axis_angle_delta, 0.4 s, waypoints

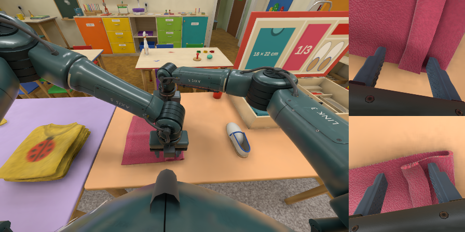R 543 13 29, 6 7 -100, 1 -100 -7, 60. L 336 8 29, 10 7 -99, 2 -100 -7, 60. Base. Head -3 45. Camera 111 -4 446, 70 -4 -71, -5 -100 0

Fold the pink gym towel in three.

right position: -0.1 8.4 0.9; rotation: -0.90 0.42 -0.07 0.1
left position: -0.2 8.5 0.9; rotation: -0.82 -0.51 -0.27 0.1
base: 0.0 0.0 0.0
head: 0.1 0.0
